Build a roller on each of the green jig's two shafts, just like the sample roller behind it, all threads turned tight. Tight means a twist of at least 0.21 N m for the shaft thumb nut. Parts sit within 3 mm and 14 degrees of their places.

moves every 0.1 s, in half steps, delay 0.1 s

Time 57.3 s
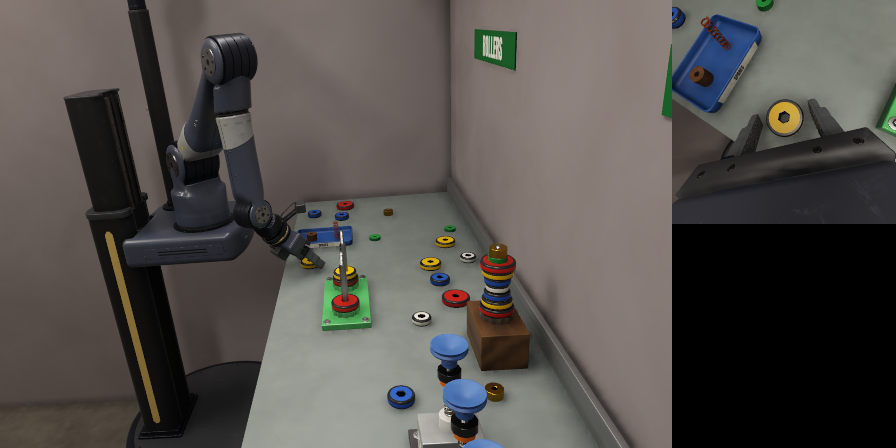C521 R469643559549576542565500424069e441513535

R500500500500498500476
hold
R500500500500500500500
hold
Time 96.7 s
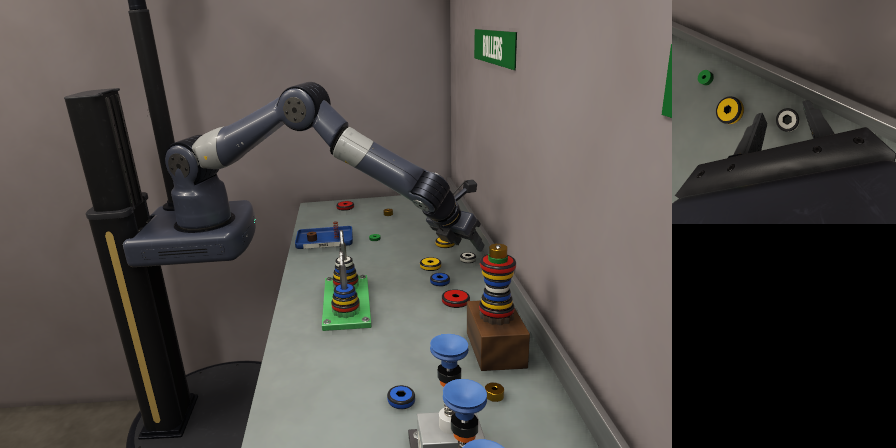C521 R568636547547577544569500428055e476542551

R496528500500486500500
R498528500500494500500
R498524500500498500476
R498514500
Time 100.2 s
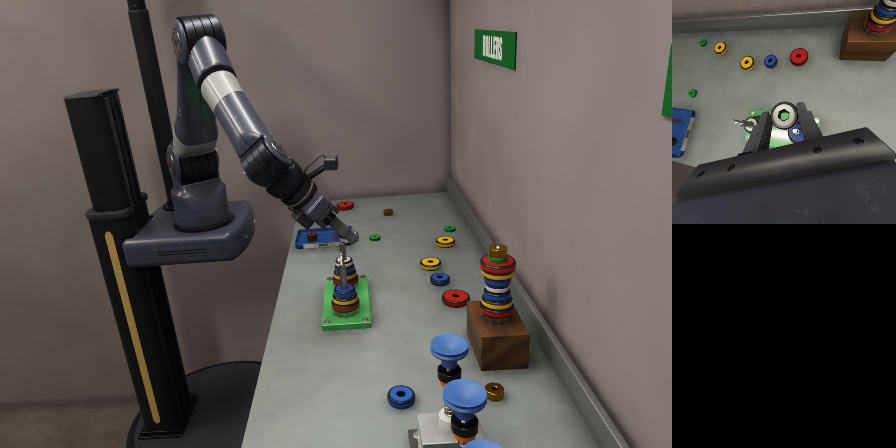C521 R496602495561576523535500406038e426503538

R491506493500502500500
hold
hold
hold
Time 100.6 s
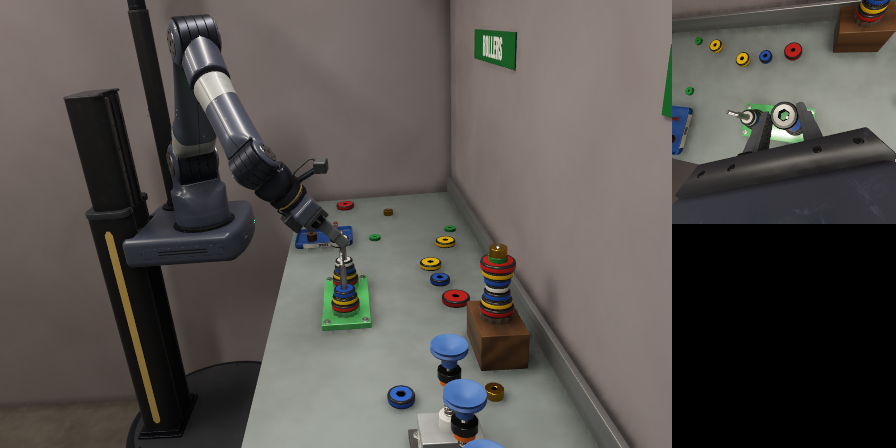C521 R491602492561577521532500405038e424503537

hold
hold
R502500504
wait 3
R498516500500498500500
R496532500498496500500
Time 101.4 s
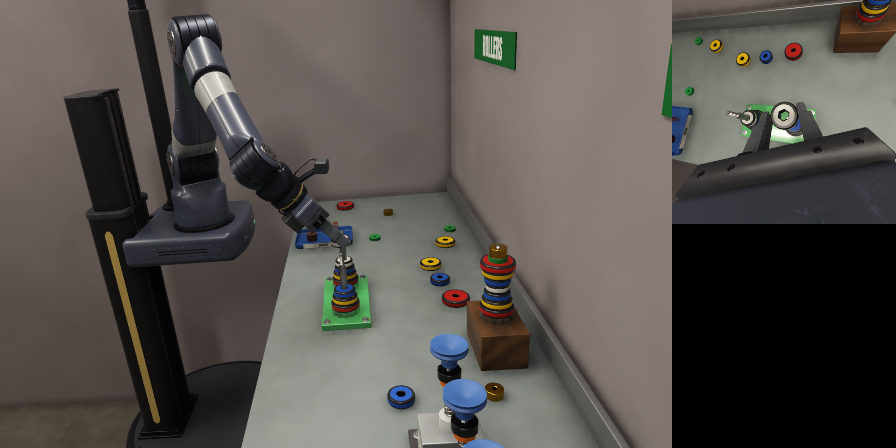C521 R491602492561577521532500405038e425503537

R496542500
R498542500
R500544500
R500546500
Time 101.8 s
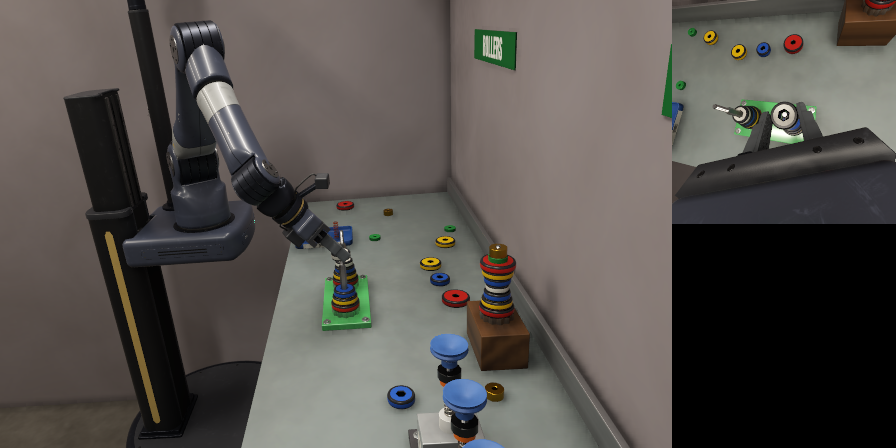C521 R491611492560577522534500406038e427507533

R500552502
R498554502
R498546502
R498530502502500500512
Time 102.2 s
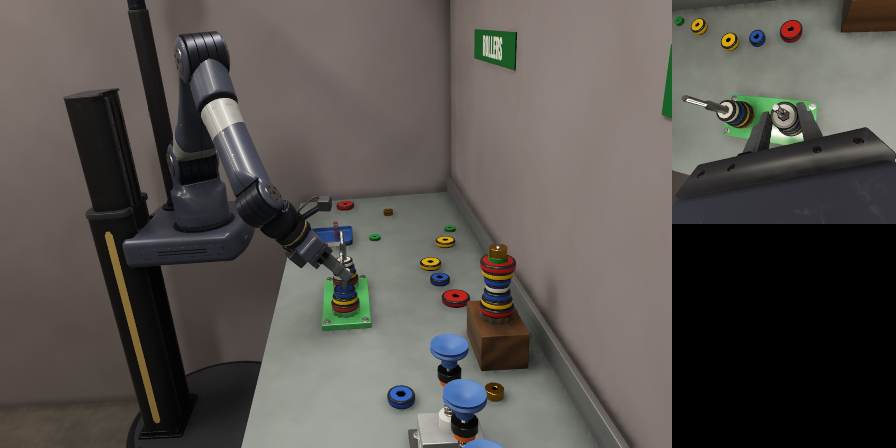C521 R491622492561577522534499406038e429512528

R498514502
hold
hold
hold
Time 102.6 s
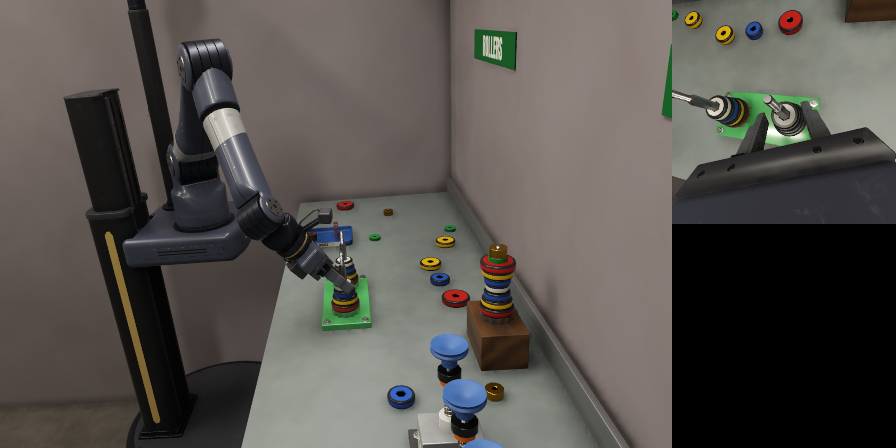C521 R491626492561576522534500406050e430515526

hold
R483484492498504500500
R463466483498510500500
R449450467500518500500
R444446455500524500500
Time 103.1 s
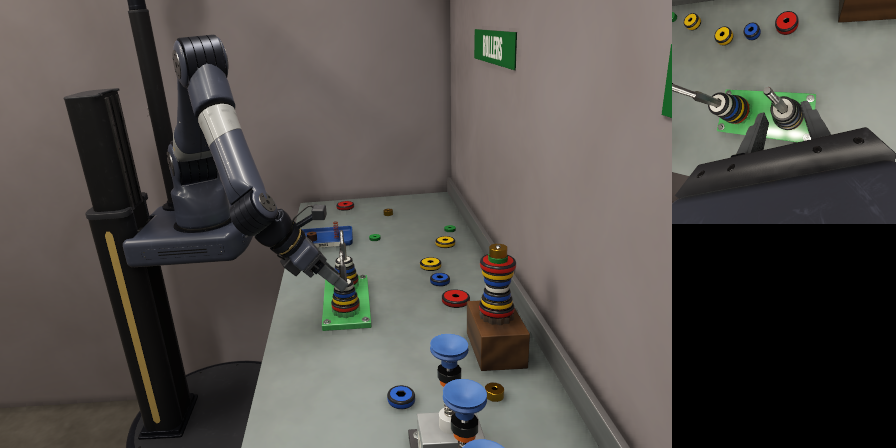C521 R487623490561577519531500405050e427512527

R455454442500530500500
R474466429500536500511
R499482422500538500500
R521498422500536500500
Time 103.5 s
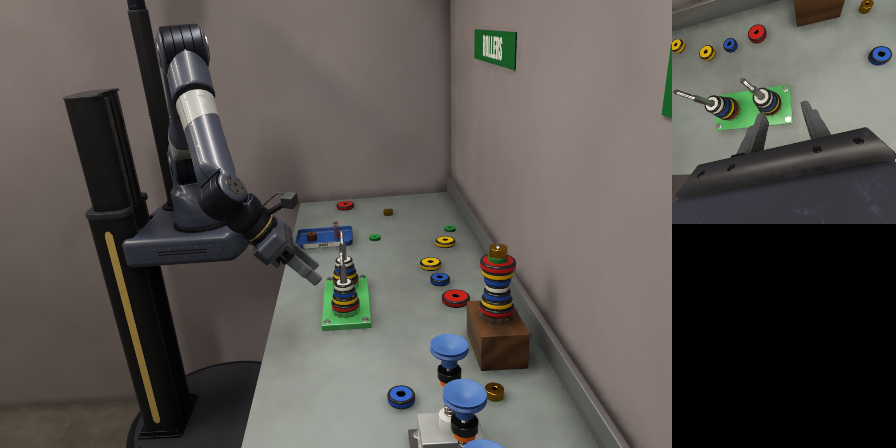C521 R477613477564576505508500400050e419507530

R539512419500536500500
R549522420500536500500
R557528419500538500500
R561530419498538500500
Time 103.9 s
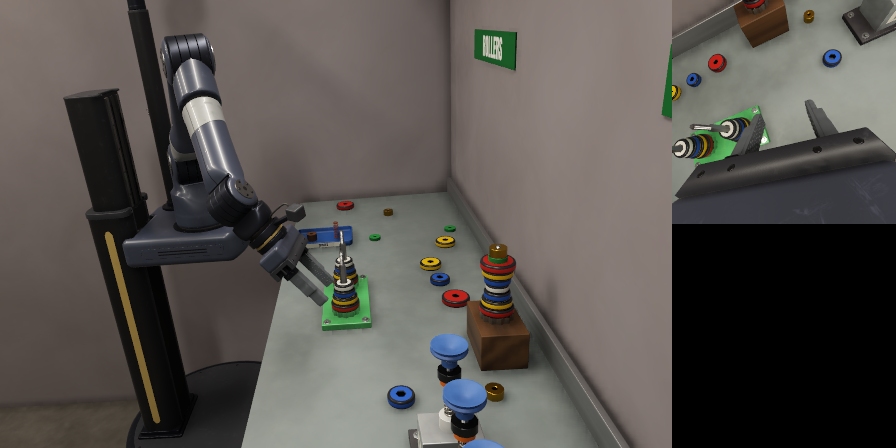C521 R484615459563577488481500402061e424513525

R563530419498538500500
R564532417498538500500
R562532417498538500500
R559530421500536500500
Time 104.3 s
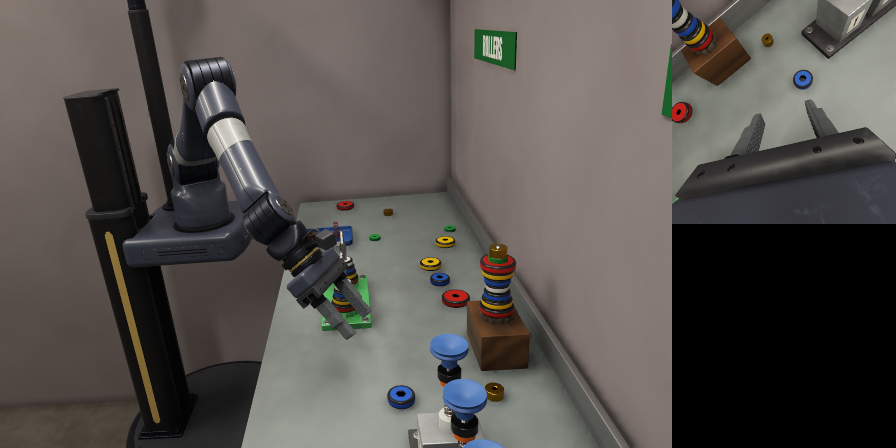C521 R497622441557577471454500411061e433525518

R552526430500532500500
R541520445498526500500
R529514464498518500500
R518508478498512500500
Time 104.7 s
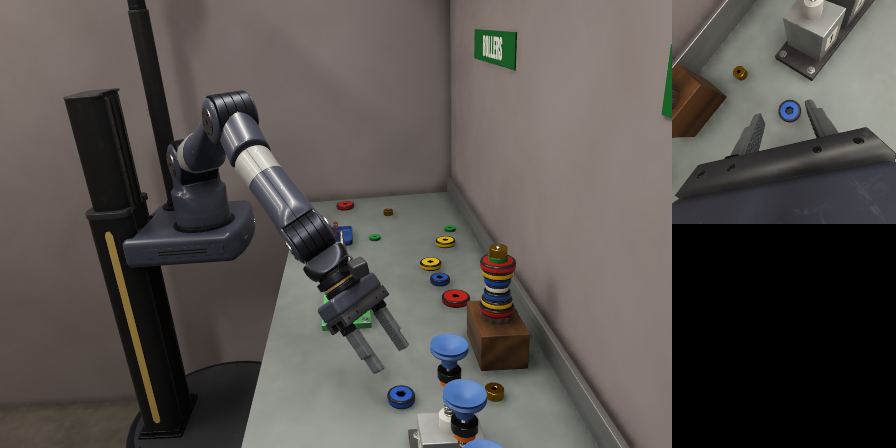C521 R509628425548577459435500424061e442541513

R507502489
R504500496498504500500
hold
R500498502500500500500
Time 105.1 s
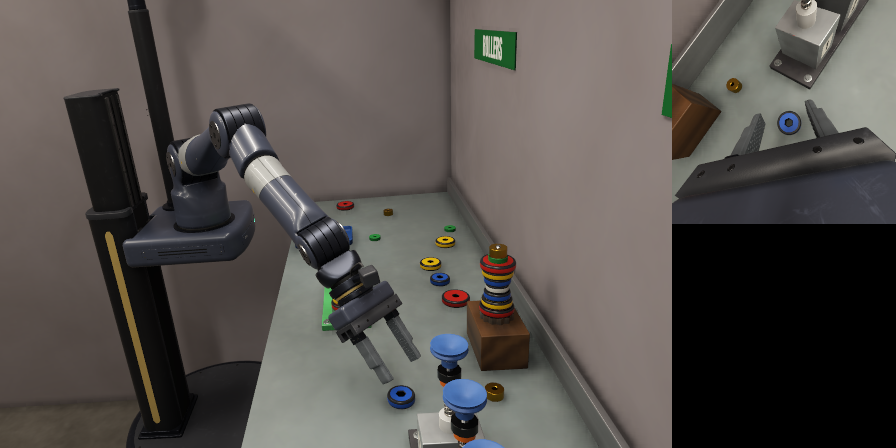C521 R511630422546577455430500428061e444546513

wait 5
R498498502
hold
hold
hold
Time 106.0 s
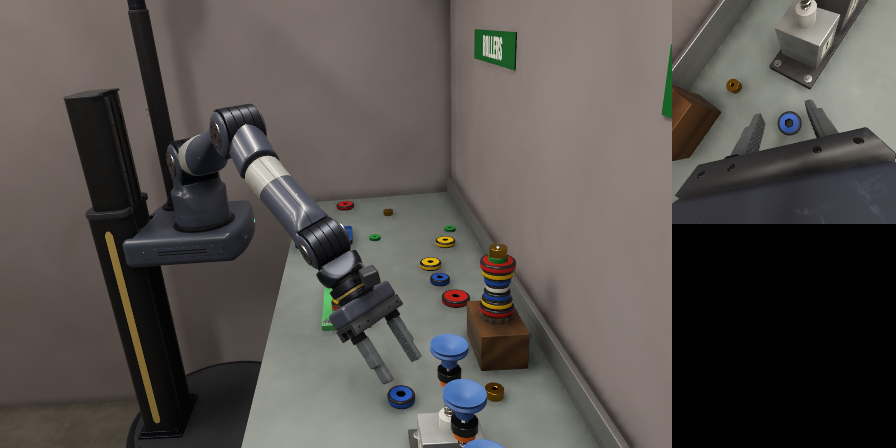C521 R511630422546577455430500428061e444546513

R498518504
R497540506
R499550506
R500546504
R500536502
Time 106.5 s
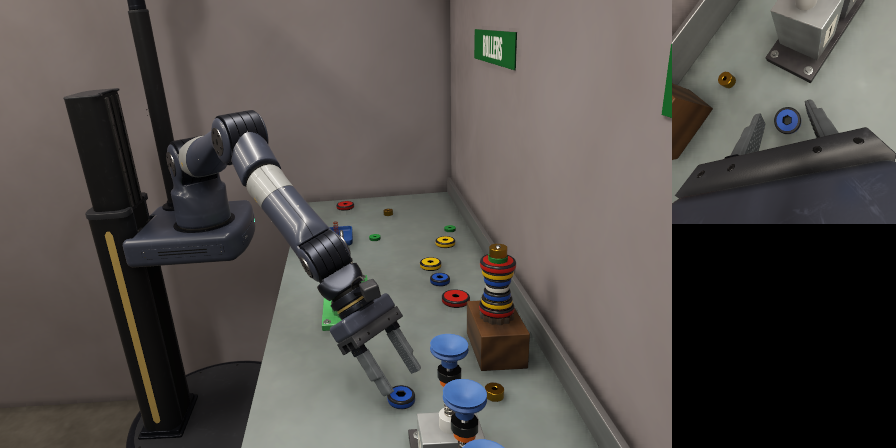C521 R511637422546577455430500428061e445550512

R498526502500498500476
R498514502
hold
R500498502
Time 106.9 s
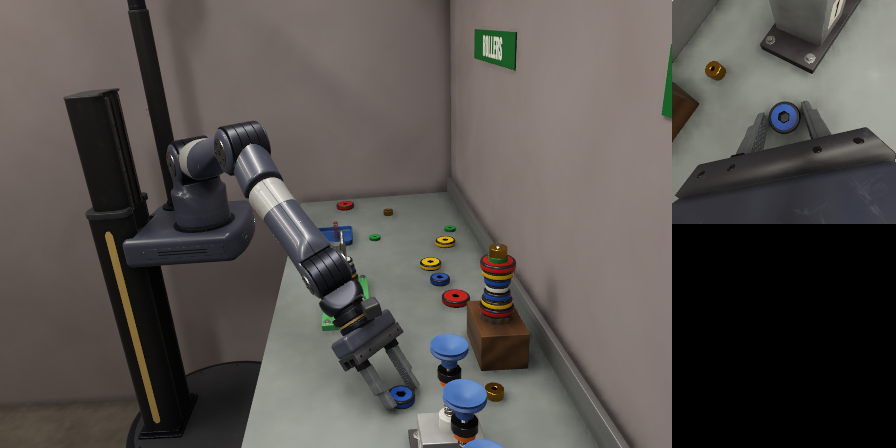C521 R511644423546577456431500428046e446555511

hold
hold
R497474508500498498492
R497448516500496498500
R492430539500486500500
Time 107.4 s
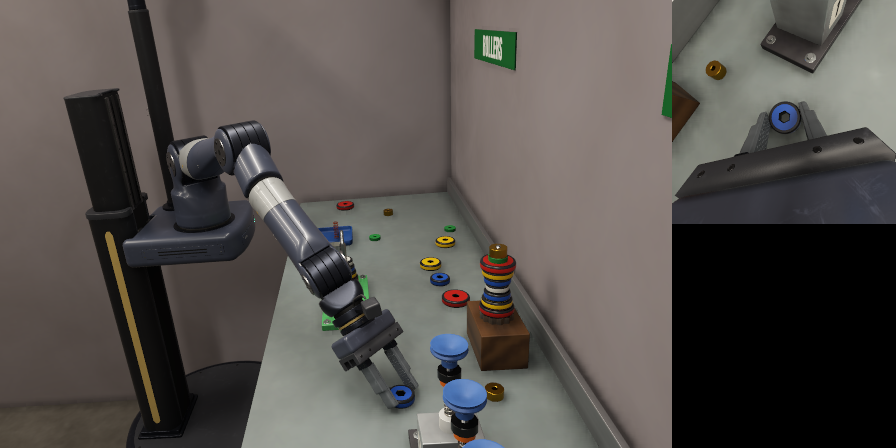C521 R511642423547577456431500427044e445553511

R488428567500476502500
R483422579500470500500
R483420583500468500500
R484420585500468500500
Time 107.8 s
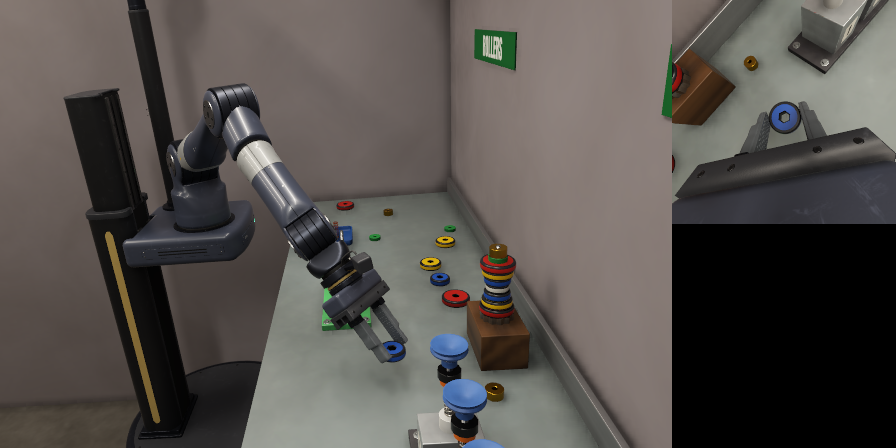C521 R509627435553577463443500418044e441534517

R484422587500468500500
R482424589502468500500
R480428593502468500500
R479438597500466500500
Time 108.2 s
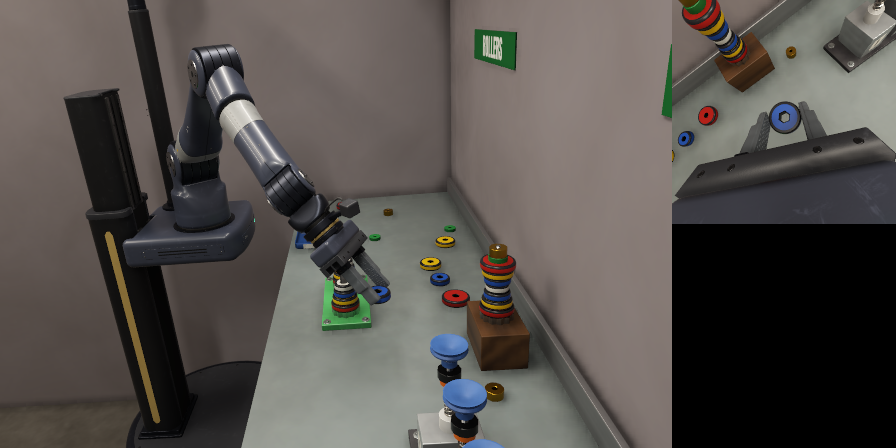C521 R506610454560576476464500407044e434516527

R479444603500464500500
R477458604502466500500
R476466610502466500500
R476482614500466500500
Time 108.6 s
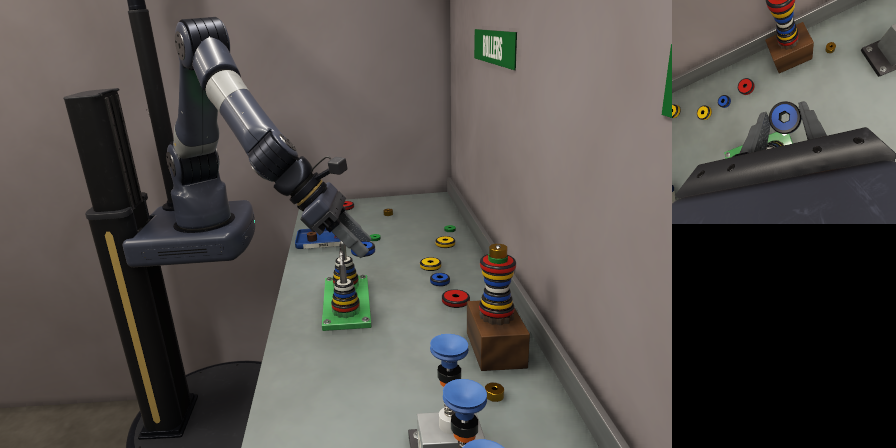C521 R501598475564576492488500401044e428503539

R476498614500466502500
R474510616502466502500
R474516612502468500500
R477518602500472500500
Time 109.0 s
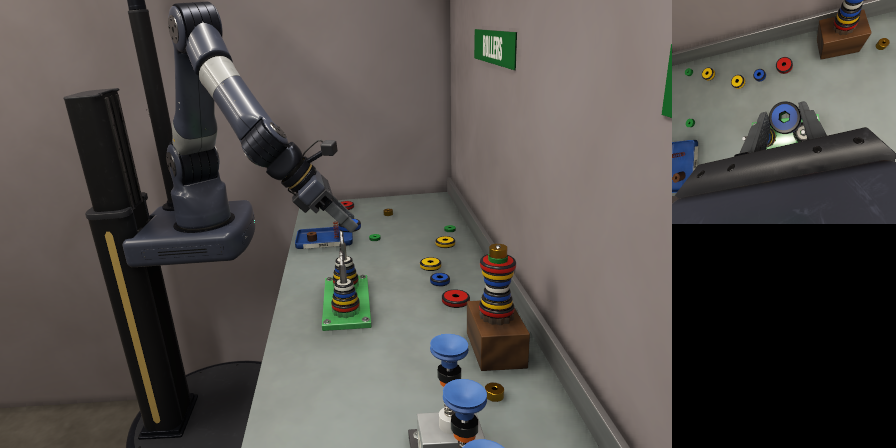C521 R496596500564577508512500401044e423496549

R480516587500476500500
R485518559502482500500
R491518531502488500500
R497512512
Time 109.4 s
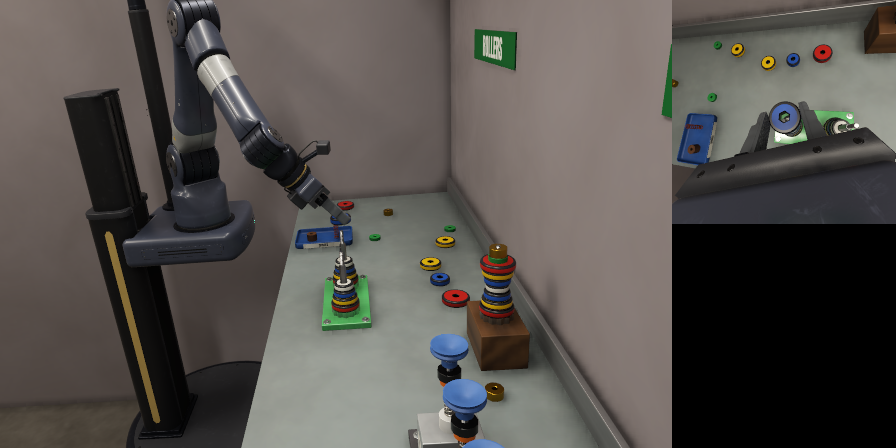C521 R492600518562577519530500405044e422493554

hold
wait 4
R500500500
hold
hold
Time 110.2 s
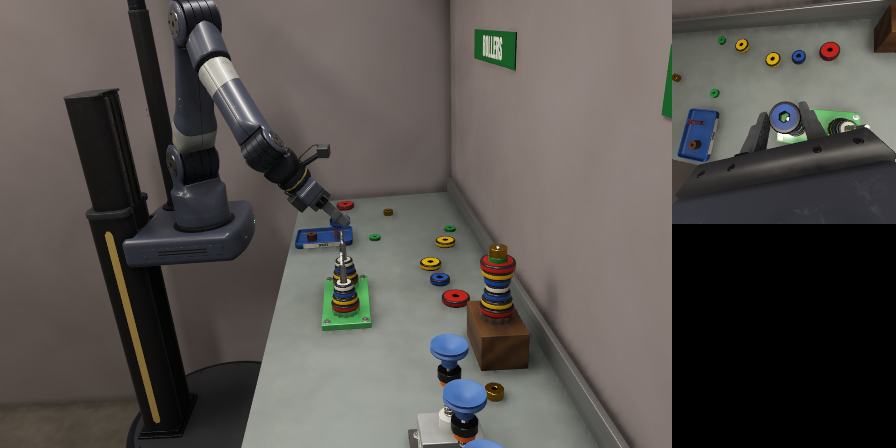C521 R492602520561577521532500405044e422494553

R498512500500496500500
R498526500500492500500
R500536500
R500538500
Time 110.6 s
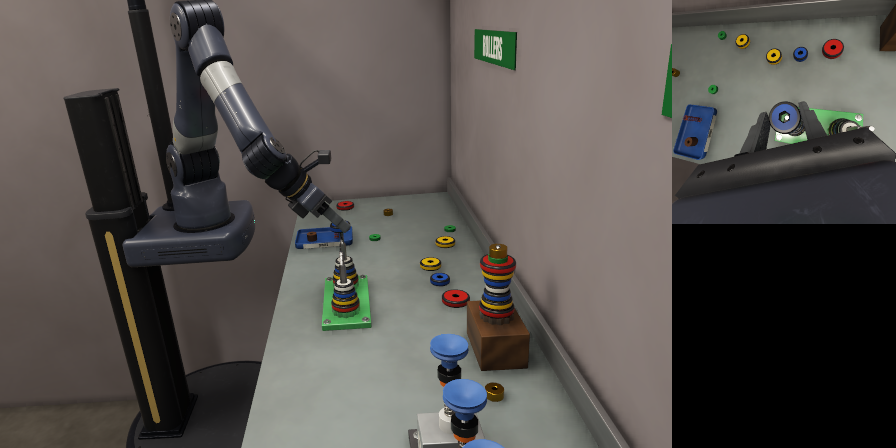C521 R492606519560577523536500407044e424495551

R500540500
R500542500
R500544500
R500546502
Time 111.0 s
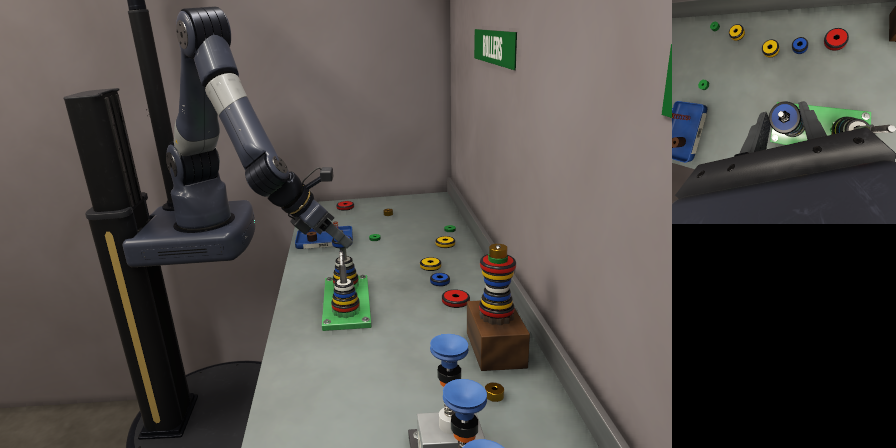C521 R492615519560577523536500407044e428499545

R498538500
R498524500498500500513
R498512500
R498504502500500500500
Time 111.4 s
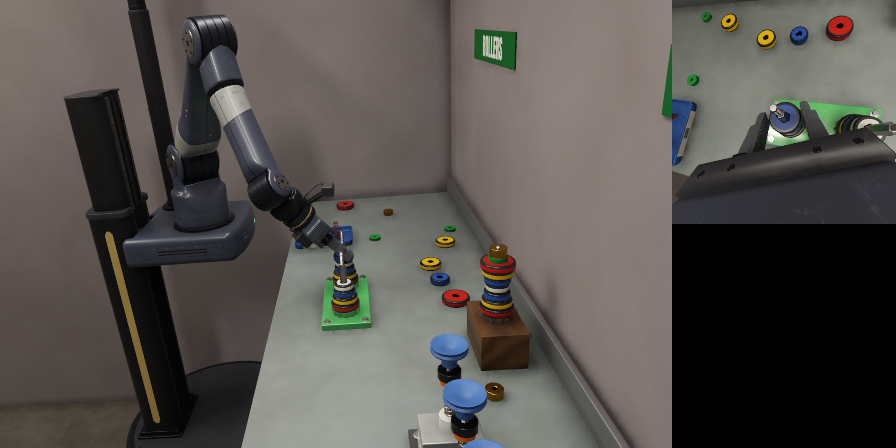C521 R492622519560577523536500407051e431503541

R500498500
hold
hold
hold
R502478502
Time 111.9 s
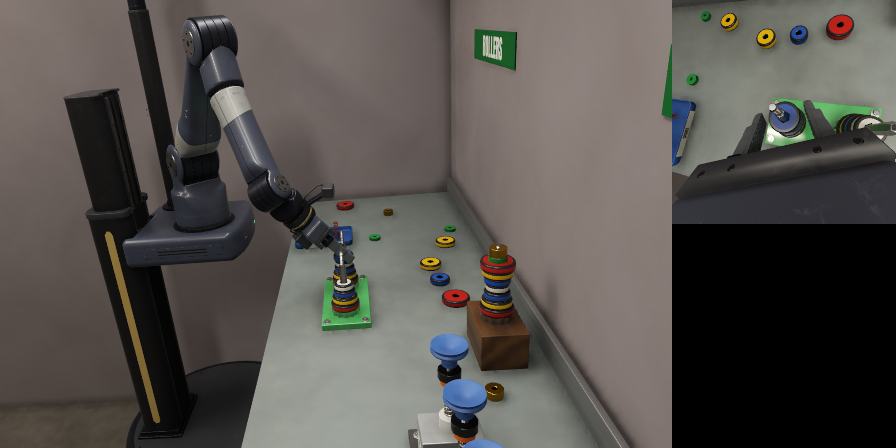C521 R492623519560577523536500407057e432504540

R510456503
R536448503500496500500
R564448504500494500500
R584456503500492500500
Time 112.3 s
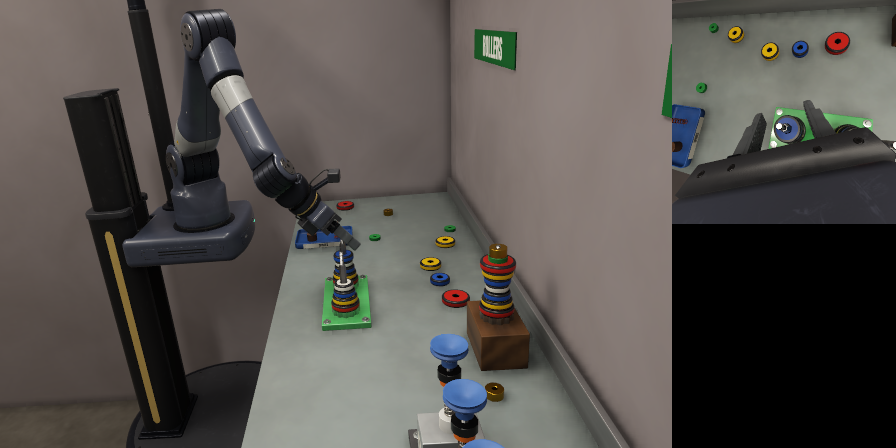C521 R498614520560577524537500407057e430501545

R592466506500490500505
R596486507500490500500
R596506507500490500500
R592528504500492498500
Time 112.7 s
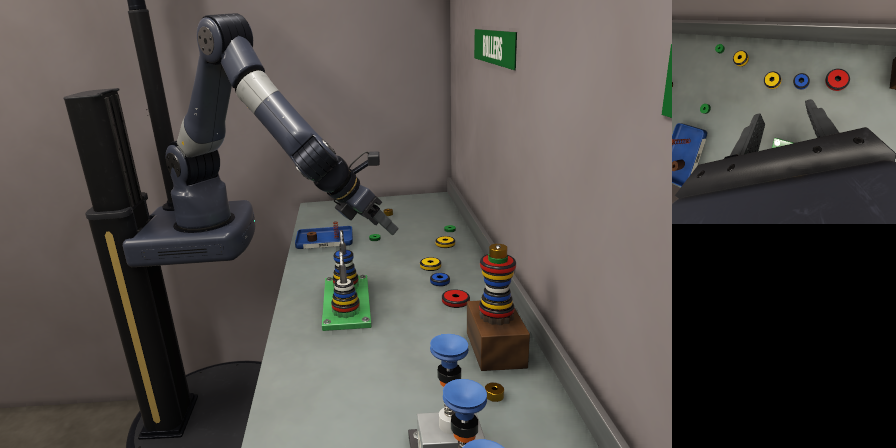C521 R518609521557577528544500410062e438503547

R586544504500492498500
R578558503500492498500
R568564502500492500500
R554560503500494500500
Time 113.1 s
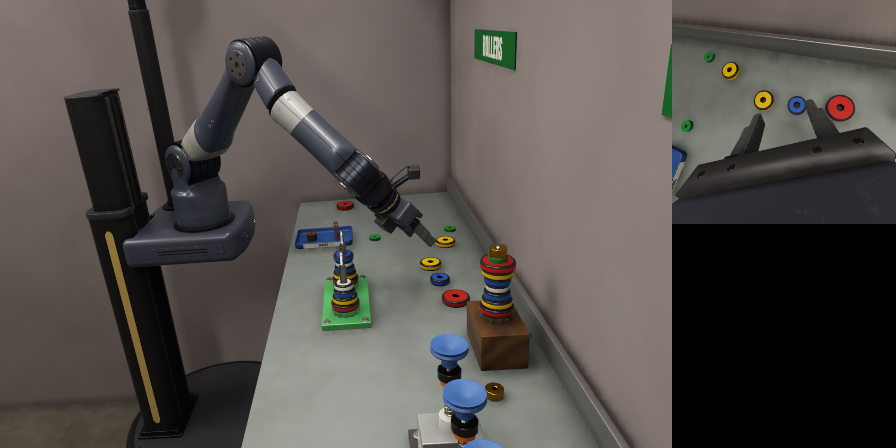C521 R537619521556577532550500413062e452516543

R540548502500496498500
R524532500
R512518501
R506508501
